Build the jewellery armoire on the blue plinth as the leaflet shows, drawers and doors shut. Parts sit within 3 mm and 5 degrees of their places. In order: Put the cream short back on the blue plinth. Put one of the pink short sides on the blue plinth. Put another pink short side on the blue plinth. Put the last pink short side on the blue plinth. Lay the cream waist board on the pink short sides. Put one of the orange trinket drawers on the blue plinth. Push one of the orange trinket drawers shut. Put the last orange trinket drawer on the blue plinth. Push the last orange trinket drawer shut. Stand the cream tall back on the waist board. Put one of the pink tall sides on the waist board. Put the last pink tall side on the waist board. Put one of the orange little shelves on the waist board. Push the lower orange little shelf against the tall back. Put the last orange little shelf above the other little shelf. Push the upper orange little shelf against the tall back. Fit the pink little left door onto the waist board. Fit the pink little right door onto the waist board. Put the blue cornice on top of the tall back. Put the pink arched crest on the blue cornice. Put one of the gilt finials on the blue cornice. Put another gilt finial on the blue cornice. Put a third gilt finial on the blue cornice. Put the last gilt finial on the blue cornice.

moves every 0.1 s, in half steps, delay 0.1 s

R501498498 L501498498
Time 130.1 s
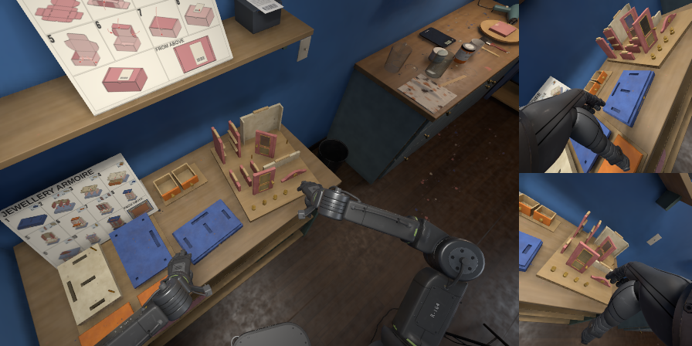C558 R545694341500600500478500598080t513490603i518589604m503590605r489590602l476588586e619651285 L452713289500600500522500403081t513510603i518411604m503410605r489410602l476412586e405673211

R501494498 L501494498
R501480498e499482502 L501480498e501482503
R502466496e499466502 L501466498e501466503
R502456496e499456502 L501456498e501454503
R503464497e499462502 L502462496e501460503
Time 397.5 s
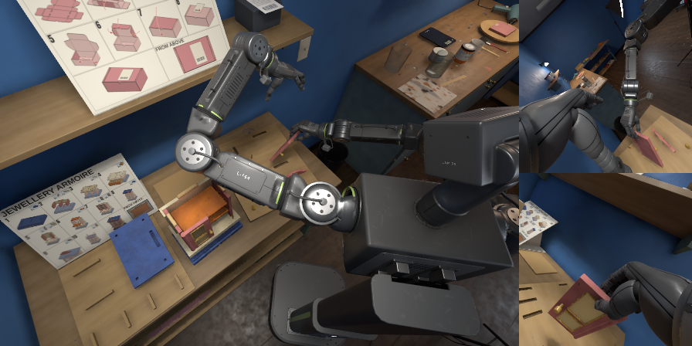C558 R543705419450586512427451547005t513529604i519547606m505546606r492535548l483532545e643651371 L524635405508600503408509462081t513520598i518403601m503400599r489400596l476403579e468627339

Li500497497
Li500497497
Li500497497
Li500497497
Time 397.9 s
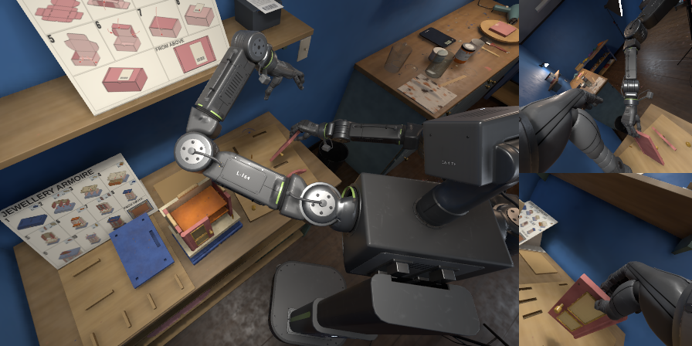C558 R542705419450586512427451547005t513529604i519547606m505546606r492535548l483532545e643651371 L524635405508600503408509462081t513520598i517403601m503400599r489400596l476403579e468627338

Li500497497
Li501497497
L503498497i501497497
L506498496i500497497
Li500497497
Li500497497
Li500497497
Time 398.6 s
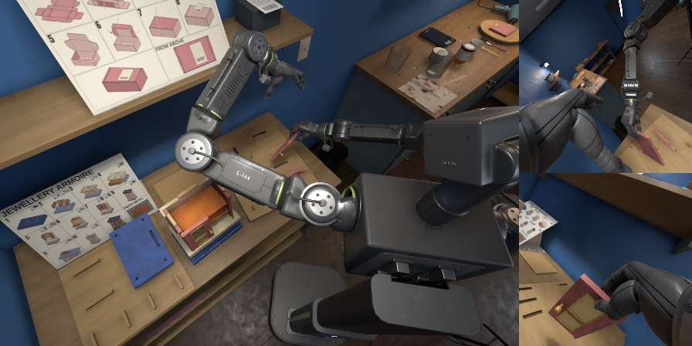C558 R542705419450586512427451547005t513529604i519547606m505546606r492535548l483532545e643651371 L524635405508600503408509462081t513520598i517403601m503400599r489400596l476403579e468627339

Li500497497
Li500497497
Li500497497
R505496489501502498500 L511494496i501497497
R514492469498508495500 L532486493i501497497
R528484445493514490500 L558476489i500497497
R545474422491522485500 L585468484i500497497
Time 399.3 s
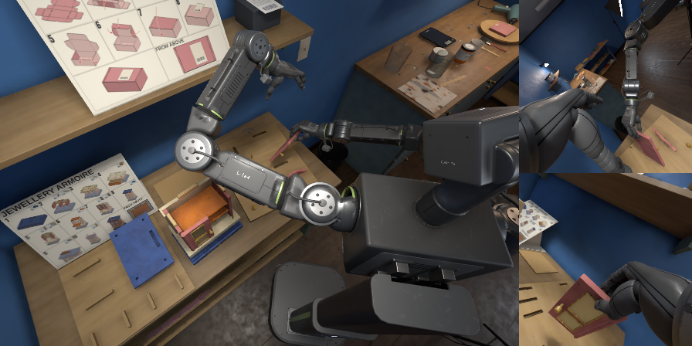C558 R543705418451586512427452548005t513529604i519547606m505546606r492535548l483532545e645654370 L525634405508600503408509462081t513520598i518403601m503400599r489400596l476403579e468627339

R558464408490530482500 L598462484i500497497
R565460398491534481500 L593464484i500497497
R565458393490536480500 L575470486i500497497e522472532
R562458390490536480500 L547480489i500497497
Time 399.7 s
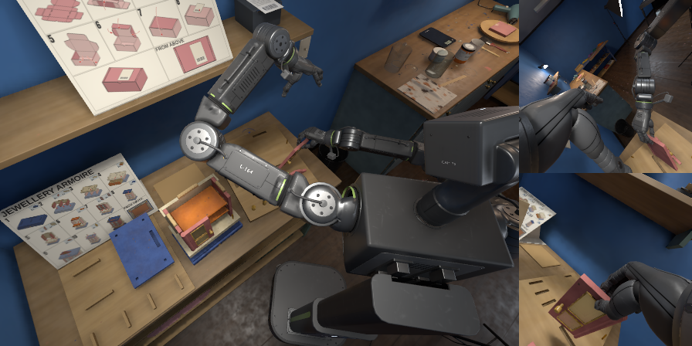C558 R550701405461591513430461560005t513529604i519547606m505546606r492535548l483532545e656668364 L538629403507600503408508462081t513520598i517403601m503400599r489400596l476403579e471623345

R561460387488536479500e524506491 L523490493i501497497
R562462385488536479500e513490501 Li501497497
R562462385488536479500e504456520 Li500497497
R556464389488532479500e495384548 Li500498497
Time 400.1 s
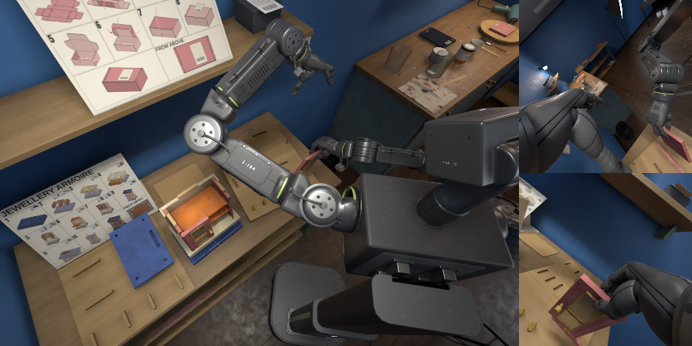C558 R560695389473595514439472574005t513529604i519547606m505546606r492535548l483532545e661671361 L544627402508600503408508462081t513520598i518403601m503400599r489400596l476403579e473621347

R551468398488530479500e480302568
R548476414490526480500e465268561 Li500499498
R544482432490522482500e455282536
R534490456493516486500e464348516
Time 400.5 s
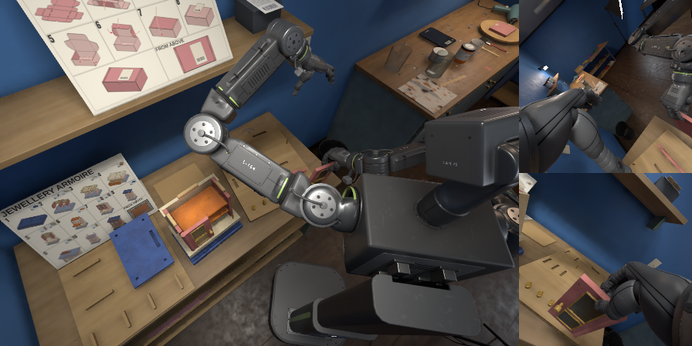C558 R568690373484598512450482585005t513529604i519547606m505546606r492535548l483532545e659649369 L544627402508600503408508462081t513520598i518402598m503400599r489400596l476403579e473621347

R522496475e474412503
hold
hold
hold
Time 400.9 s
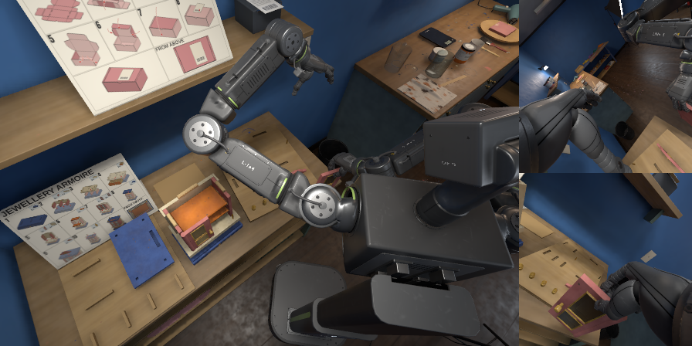C558 R572688367490599510455486588005t513529604i519547606m505546606r492535548l483532545e655631371 L544627402508600503408509462081t513520598i517401598m503400599r489400596l476403579e473621347

hold
R502498496
hold
R502498496
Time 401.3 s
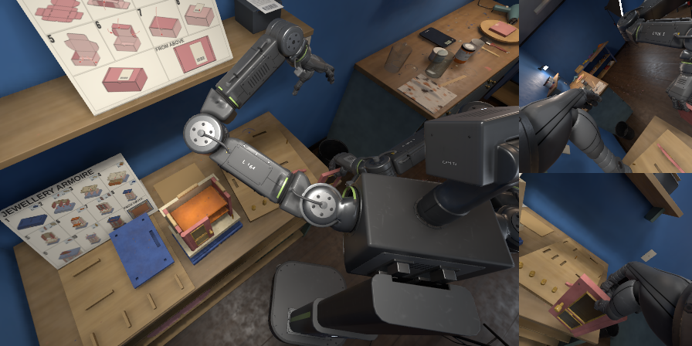C558 R572689367491599510455487589005t513529604i519547606m505546606r492535548l483532545e654630371 L544627402508600503408509462081t513520598i517401598m503400599r489400596l476403579e473621347

hold
hold
L502498496 B499502502
B494509507
R499498497 B487519515
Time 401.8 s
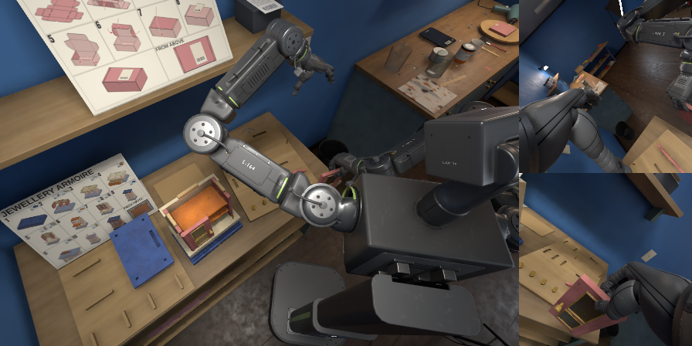C558 R572689367491599510455487589005t513529604i519547606m505546606r492535548l483532545e654630371 L544627402508600503408508462081t513520598i517401598m503400599r489400596l476403579e473621347

B480529524
B474538532
B469545538
B465551542
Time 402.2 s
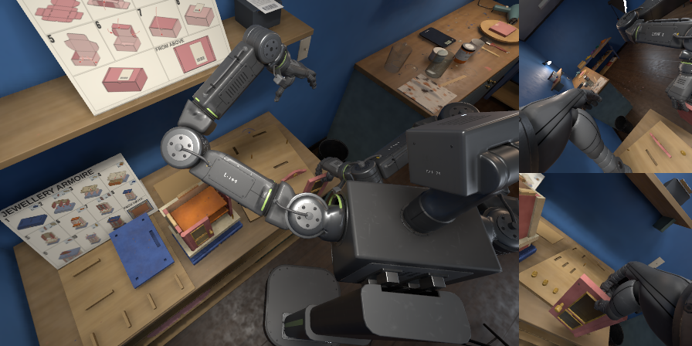C558 R556688360490599509450487586005t513529604i519547606m505546606r492535548l483532545e636630369 L526627393507600504411508456081t513520598i517401598m503400599r489400596l476403579e457621333

B463554544
B461555546
B461554546
L508498497500500500500 B463552544
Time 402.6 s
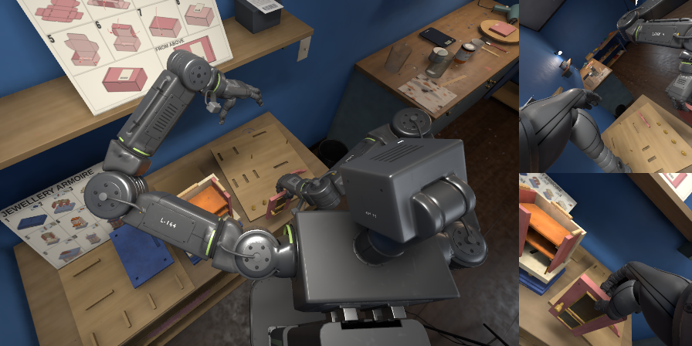C558 R521689343490599508439487578005t513529604i519547606m505546606r492535548l483532545e602630362 L487627371507600505417509445081t513520598i517401598m503400599r489400596l476403579e429621304

B466548540
B470542536
B476535529
B483526522
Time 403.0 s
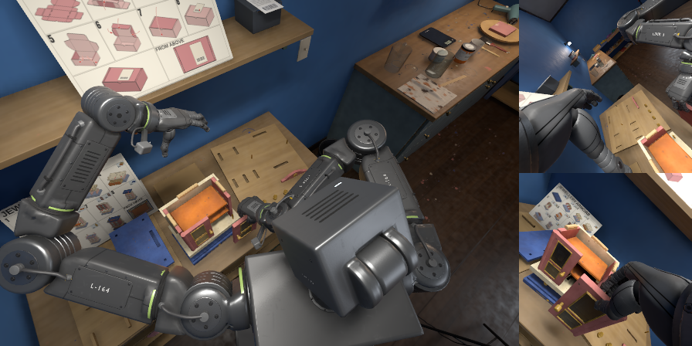C558 R493688322489599507430487571005t513529604i519547606m505546606r492535548l483532545e571630351 L456627346507600506424509436081t513520598i517401598m503400599r489400596l476403579e406620273

B489517513
hold
hold
hold
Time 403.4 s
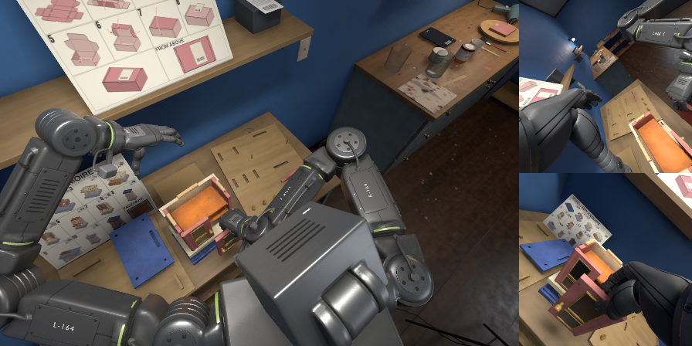C558 R483688313488599506427487568005t513529604i519547606m505546606r492535548l483532545e561630346 L445627336507600506427509432081t513520598i517401598m503400599r489400596l476403579e398620261

hold
hold
hold
hold
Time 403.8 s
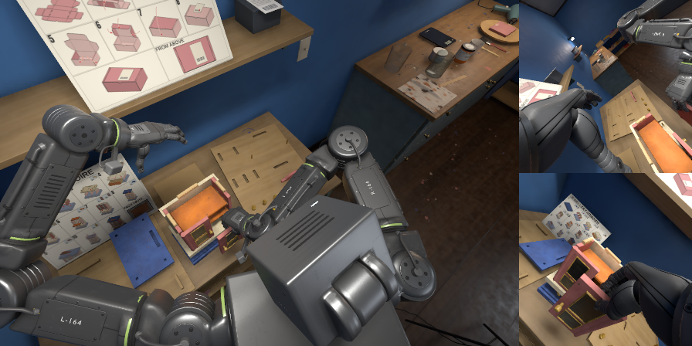C558 R484689315488599506427487568005t513529604i519547606m505546606r492535548l483532545e560630346 L446627337506600506427508432081t513520598i517401598m503400599r489400596l476403579e398621261

hold
hold
hold
hold
